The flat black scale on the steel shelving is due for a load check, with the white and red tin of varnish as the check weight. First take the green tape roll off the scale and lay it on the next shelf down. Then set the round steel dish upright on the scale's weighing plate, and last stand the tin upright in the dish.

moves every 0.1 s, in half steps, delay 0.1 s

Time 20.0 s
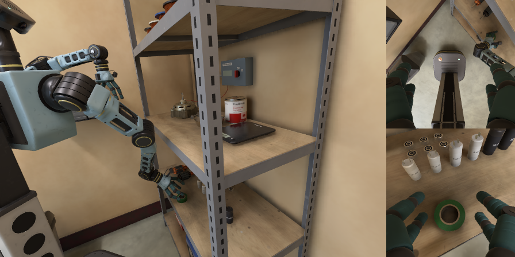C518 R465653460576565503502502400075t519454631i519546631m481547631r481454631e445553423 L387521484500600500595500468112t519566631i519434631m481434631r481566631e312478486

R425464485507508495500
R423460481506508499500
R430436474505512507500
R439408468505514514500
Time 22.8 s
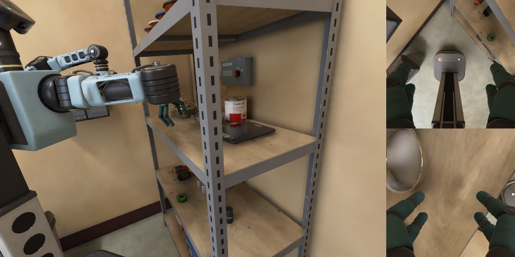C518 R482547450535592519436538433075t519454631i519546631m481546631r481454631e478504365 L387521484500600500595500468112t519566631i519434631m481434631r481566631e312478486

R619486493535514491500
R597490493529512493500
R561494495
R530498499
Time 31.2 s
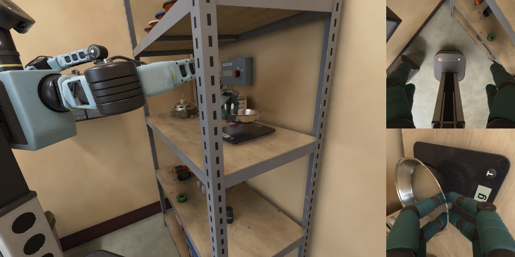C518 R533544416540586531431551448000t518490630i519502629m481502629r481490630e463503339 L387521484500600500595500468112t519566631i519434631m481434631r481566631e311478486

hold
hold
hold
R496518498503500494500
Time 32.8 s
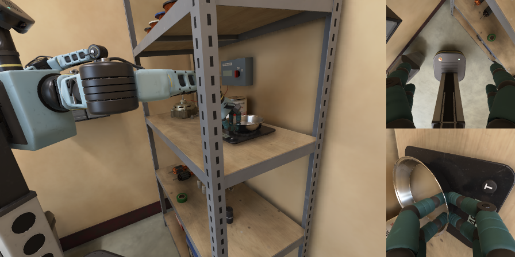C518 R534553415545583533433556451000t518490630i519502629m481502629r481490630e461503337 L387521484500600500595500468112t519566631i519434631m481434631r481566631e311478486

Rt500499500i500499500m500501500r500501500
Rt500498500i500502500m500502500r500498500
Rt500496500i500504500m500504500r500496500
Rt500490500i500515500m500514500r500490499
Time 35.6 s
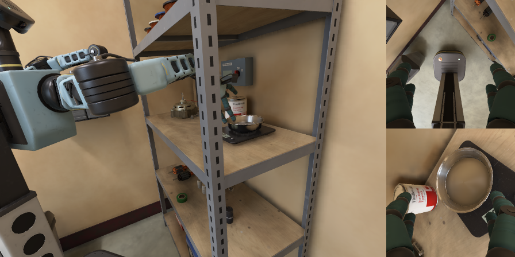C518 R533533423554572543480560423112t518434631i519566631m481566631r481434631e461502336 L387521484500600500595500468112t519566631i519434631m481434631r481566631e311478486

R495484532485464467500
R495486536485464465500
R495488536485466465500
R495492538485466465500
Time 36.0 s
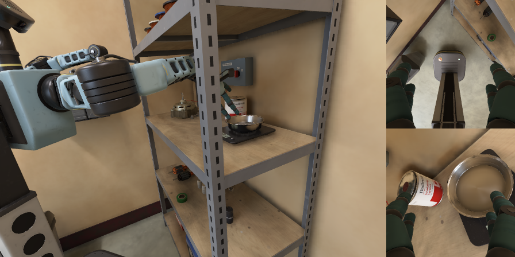C518 R533531430559565549511553416112t518434631i519566631m481566631r481434631e462502337 L387521484500600500595500468112t519566631i519434631m481434631r481566631e311478486

R495494538485466465500
R492496539483466462500
R492498541483468462500
R492500541483470462500
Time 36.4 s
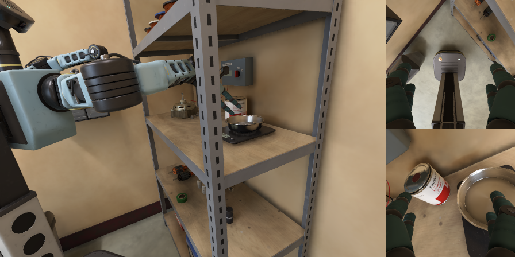C518 R532530437561557554536541416112t518434631i519566631m481566631r481434631e463501339 L387521484500600500595500468112t519566631i519434631m481434631r481566631e311478486

R492502543485470463500
R492504545485470461500
R492508547483470460500
R492510547483472460500
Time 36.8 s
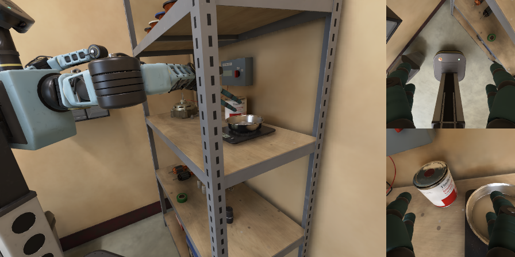C518 R532531443563550559554526420112t518434631i519566631m481566631r481434631e464501340 L387521484500600500595500468112t519566631i519434631m481434631r481566631e311478486

R492510547485474461500
R490512543487476465500
R491510537489480469500
R494508524
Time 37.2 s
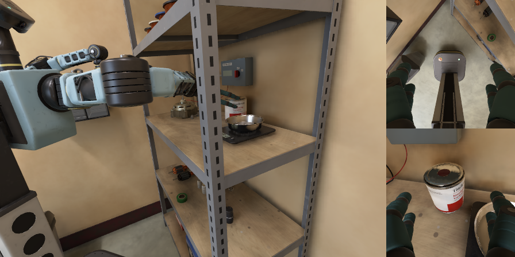C518 R531533452564541565570505429112t518434631i519566631m481566631r481434631e468502345 L387521484500600500595500468112t519566631i519434631m481434631r481566631e311478486

R495502512
hold
hold
hold
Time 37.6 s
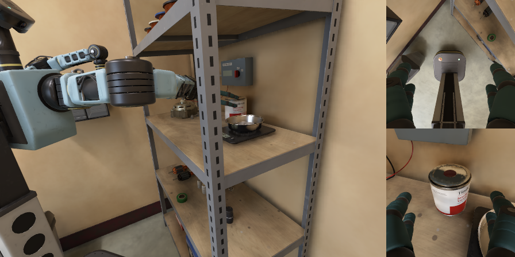C518 R530534453564539566572500430112t518434631i519566631m481566631r481434631e468502345 L387521484500600500595500468112t519566631i519434631m481434631r481566631e311478486

R518510520
R538522542500500498500
R561534564
R570540575
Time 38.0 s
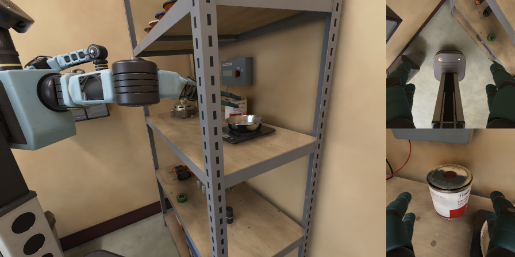C518 R534536457564539566572500430112t518434631i519566631m481566631r481434631e470503348 L387521484500600500595500468112t519566631i519434631m481434631r481566631e311478486

R566540570
R555534561
R542526546
R531520535
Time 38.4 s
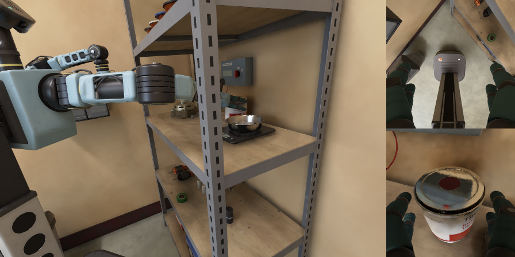C518 R545542468564539566572500431112t518434631i519566631m481566631r481434631e477505362 L387521484500600500595500468112t519566631i519434631m481434631r481566631e311478486

R520512522
hold
hold
R498498500
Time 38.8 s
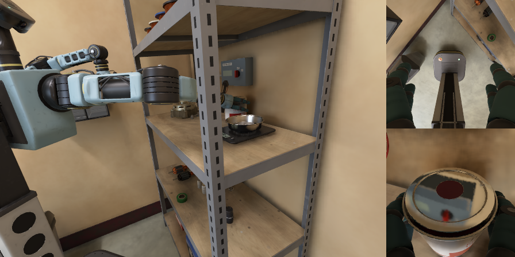C518 R548544472564539566572500431112t518434631i519566631m481566631r481434631e479506368 L387521484500600500595500468112t519566631i519434631m481434631r481566631e311478486

hold
hold
Rt500506500i500495500m500495500r500505500
hold
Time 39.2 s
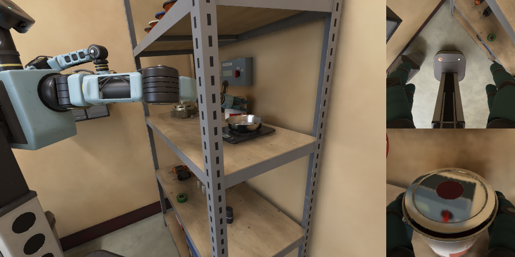C518 R548544472564539566572500430112t518435631i519566631m481566631r481434631e479506368 L387521484500600500595500468112t519566631i519434631m481434631r481566631e311478486

Rt500504500r500505500
Rt500498501i500501500m500496500r500505500
Rm500496500r500505500
Rm500496500r500505500
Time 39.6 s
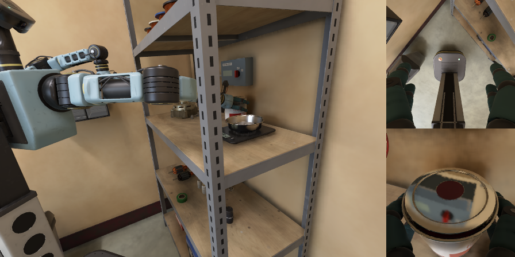C518 R548544472564539566572500430111t518437631i519563631m481560631r481440631e479506369 L387521484500600500595500468112t519566631i519434631m481434631r481566631e311478486

Rm500499500r500499500
Rt500517504i500474505m500476503r500525503
Rt500536503i500447500m500450497r500552497
Rt500549499i500429489m500431485r500570484
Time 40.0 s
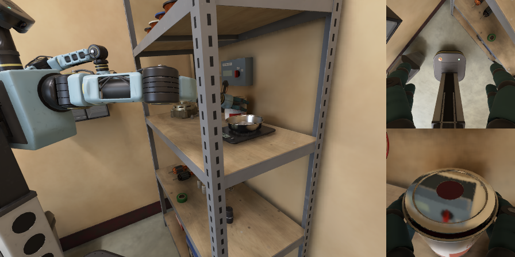C518 R548544472564539566572500430105t518439632i519560632m481557632r481442631e479506368 L387521484500600500595500468112t519566631i519434631m481434631r481566631e311478486

R493488491m500431484r500570483
R482472480500500500500i500431488
R469450465500502500500m500431483
R456424452500504500500
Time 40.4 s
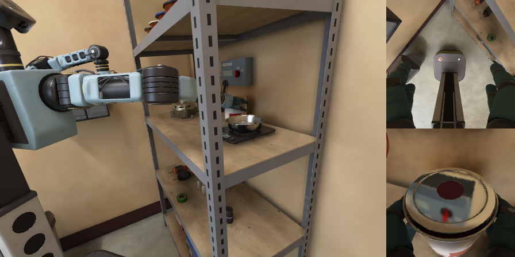C518 R547543470564540566571500430101t518442632i519559633m481556632r481444632e478506365 L388521484499600500595500468112t519566631i519434631m481434631r481566631e311478486

R447408439500506500500e478492436
R450408435498508502500e474496437
R460422430498512502500
R475438423498516502500
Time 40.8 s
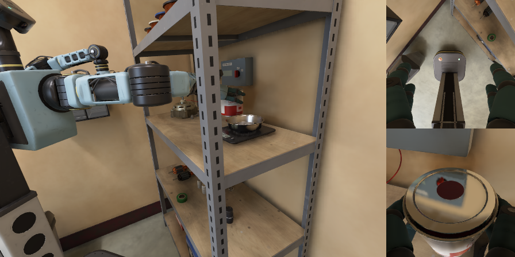C518 R541531461566541563569500427101t518442632i519559633m481556632r481444632e475504357 L387521484500600500595500468112t519566631i519434631m481434631r481566631e311478486

R490454409500518500500
R506466392500520500500
R517478379502522498500
R525490376502522498500
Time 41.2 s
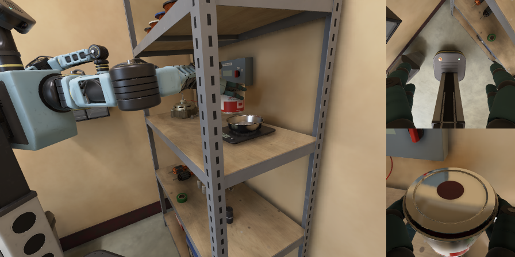C518 R540525447572542556561500421101t518442632i519559633m481556632r481444632e470504347 L388521484500600499595500468112t519566631i519434631m481434631r481566631e311478486

R528496386502520496500
R527500404502516496500
R518500431502512496500
R510498459
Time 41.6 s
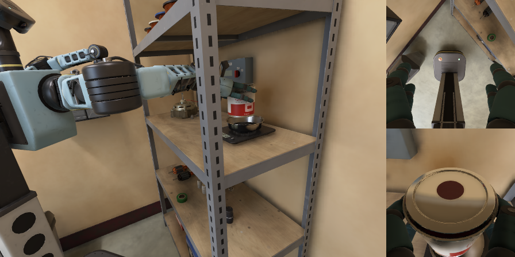C518 R546526428578540548552500415101t518442632i519559633m481556632r481444632e461503337 L387521484500600500595500468112t519566631i519434631m481434631r481566631e311478486

hold
hold
hold
hold
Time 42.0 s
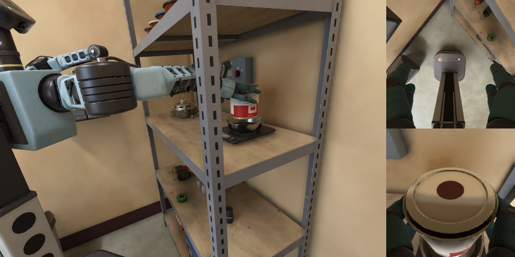C518 R547526426579539547551500414101t518442632i519559633m481556632r481444632e460503336 L387521484500600500595500468112t519566631i519434631m481434631r481566631e311478486

hold
R494494497
R492492497
hold
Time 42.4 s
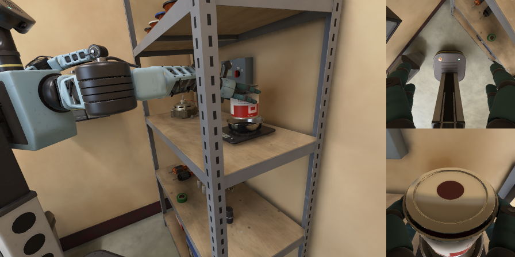C518 R547526426579539547551500414101t518442632i519559633m481556632r481444632e460503336 L387521484500600500595500468112t519566631i519434631m481434631r481566631e311478486

hold
hold
hold
R494518497e502514500
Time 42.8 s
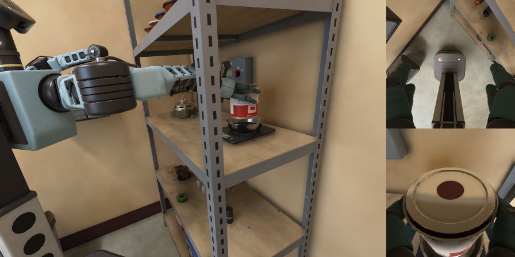C518 R546525426579539547551500414101t518442632i519559633m481556632r481444632e460503336 L387521484500600500595500468112t519566631i519434631m481434631r481566631e311478486

R494540499
R492552499
R492548499
R492538497t501544499i500432488m500430483
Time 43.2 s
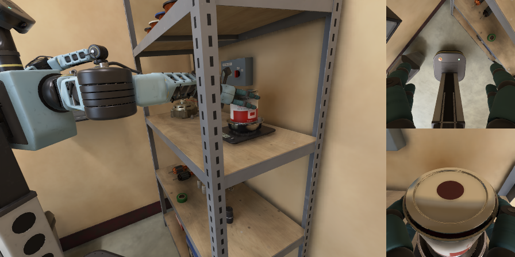C518 R546532426579539547551500414101t518442632i519559633m481556632r481444632e460505336 L387521484500600500595500468112t519566631i519434631m481434631r481566631e311478486

R492526497
R494514497
hold
hold
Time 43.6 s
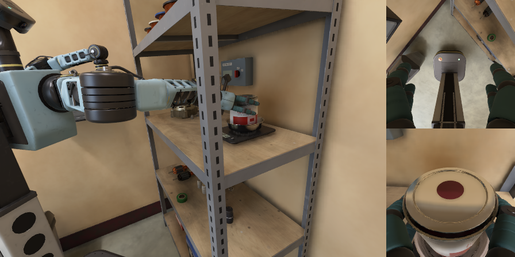C518 R546536426579539547551500414100t518442632i519559633m481556632r481444632e460506336 L387521484500600500595500468112t519566631i519434631m481434631r481566631e311478486

hold
hold
R498502500t500522503i500464502m500462500r500538500
Rt499500500i500500501m500501500r500501500
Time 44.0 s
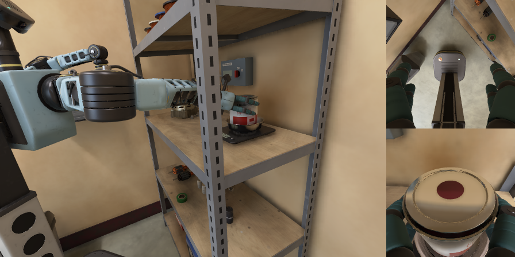C518 R546536426579539547551500414101t519442632i519559632m481556632r481444632e460506336 L387521484500600500595500468112t519566631i519434631m481434631r481566631e311478486

Rt500498500i500502500m500502500r500498500
Rt500496500i500502500m500504500r500496500
Rr500496501
Rt500499501i500499501
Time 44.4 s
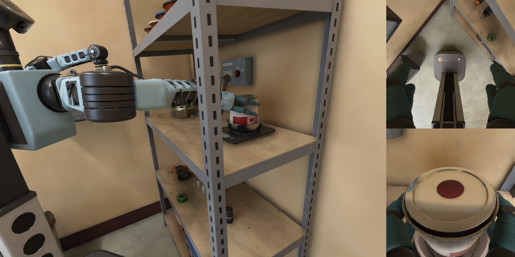C518 R546537426579539547551500414110t518437631i519563632m481560632r481440631e461506336 L387521484500600500595500468112t519566631i519434631m481434631r481566631e312478486

hold
Rt500501501
R489490493t500502501i500497502
R475480486
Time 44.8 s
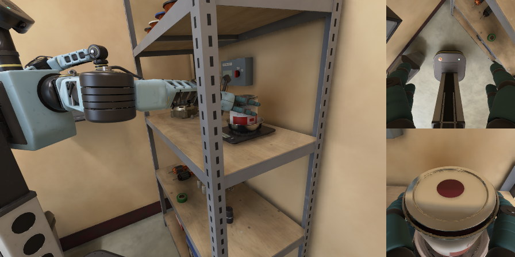C518 R546537426579539547551500414112t518435632i519564632m481562632r481438632e460506336 L387521484500600500595500468112t519566631i519434631m481434631r481566631e312478486

R460460476i500496502
R447436469t500502501
R443418467t500501500
R447404469t500498499i500502499m500503500r500497499
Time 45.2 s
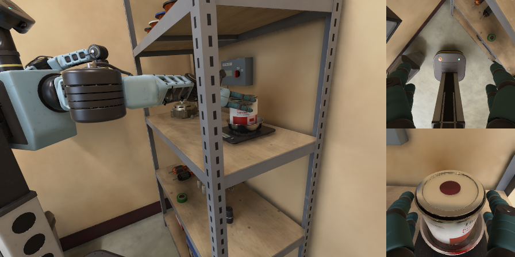C518 R540531422579539547551500414107t518437633i519561634m481562632r481438632e456505332 L387521484500600500595500468112t519566631i519434631m481434631r481566631e311478486

R454404474i500504498m500504500e462470476
R464412481t500497499r500497499e471478483
R473432486i500503498
R483458490t500499499
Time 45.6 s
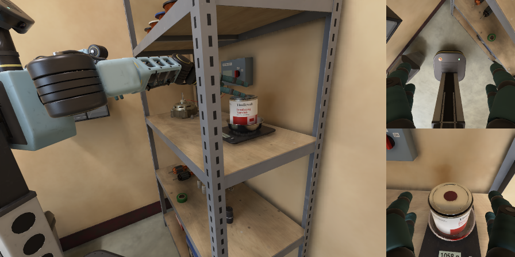C518 R533515418579539547551500414112t518435632i519565632m481565632r481435631e449499327 L387521484500600500595500468112t519566631i519434631m481434631r481566631e312478486

hold
hold
hold
hold
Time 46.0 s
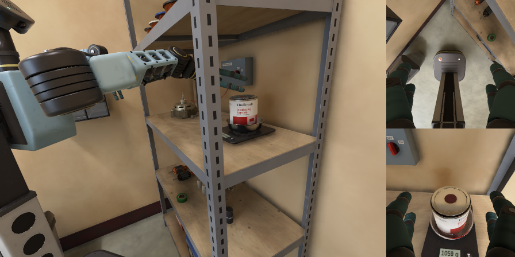C518 R532513417579539547551500414112t518434631i519566631m481566632r481435631e448499327 L387521484500600500595500468112t519566631i519434631m481434631r481566631e312478486

hold
R498498500
hold
R500498500
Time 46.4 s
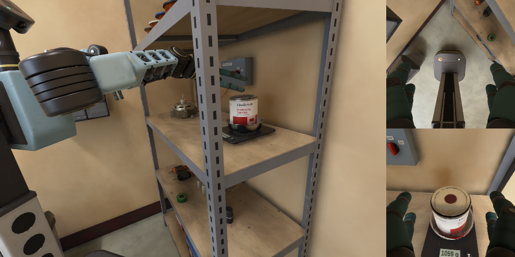C518 R532513417579539547551500414112t518434631i519566631m481566632r481435631e448499327 L387521484500600500595500468112t519566631i519434631m481434631r481566631e312478486

hold
R498498498
hold
hold
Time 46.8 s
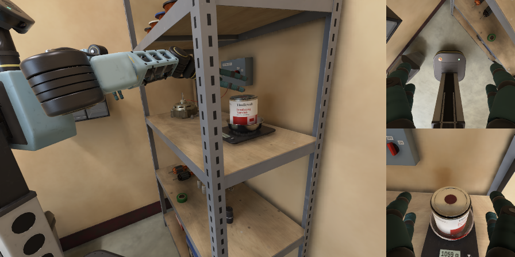C518 R532513418579539547551500414112t518434631i519566631m481566632r481435631e448499327 L387521484500600500595500468112t519566631i519434631m481434631r481566631e312478486

hold
hold
hold
hold
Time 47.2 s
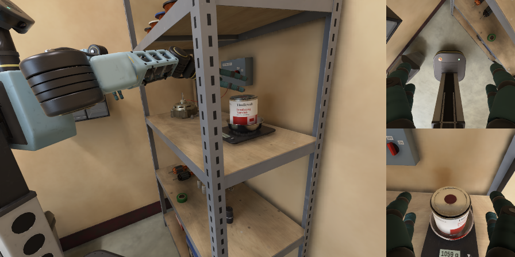C518 R532513417579539547551500414112t518434631i519566631m481566632r481435631e448499327 L387521484500600500595500468112t519566631i519434631m481434631r481566631e312478486

hold
hold
hold
hold
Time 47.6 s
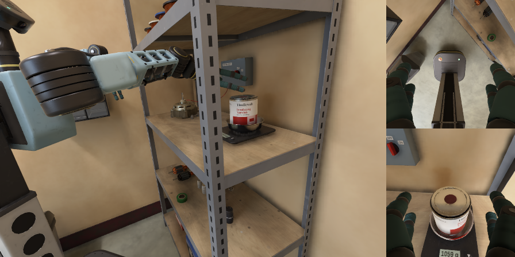C518 R532513417579539547551500414112t518434631i519566631m481566632r481435631e448499327 L387521484500600500595500468112t519566631i519434631m481434631r481566631e312478486

hold
hold
hold
hold
